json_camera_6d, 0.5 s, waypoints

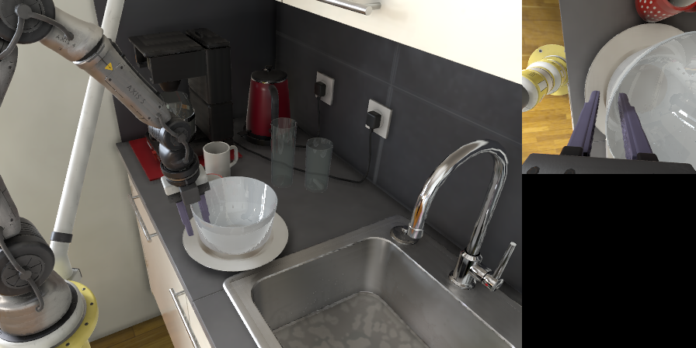R -130 108 874, 11 77 63, 92 -32 23, 26. Camera 625, 0 -84 -54
{"arm": {"position": [-0.130, 0.108, 0.874], "rotation": [-0.377, -0.558, 0.739, 0.920, -0.319, 0.229], "gripper": 0.026}}

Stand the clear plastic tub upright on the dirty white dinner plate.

{"arm": {"position": [-0.138, 0.064, 0.836], "rotation": [-0.378, -0.557, 0.739, 0.920, -0.318, 0.229], "gripper": 0.047}}
